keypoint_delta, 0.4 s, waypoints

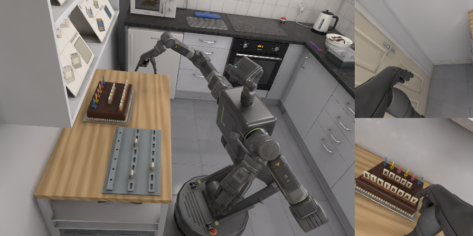R -90 796 1352, -4 98 -21, -100 -4 0, 71, tips 15 -12 123, 15 104 124, 7 43 74, -10 40 66, -22 39 59. L 254 740 493, 0 100 1, 75 0 66, 96, tips 15 12 123, 21 -106 124, 4 -106 125, -13 -107 122, -28 -104 102. Base. Camera 999, 8 64 76, 99 -12 0

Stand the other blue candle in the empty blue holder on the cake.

R513498511505500498496500498t500500501i500500500m500500500r500500500l500500500 L499500500502500499501500500 B500499500
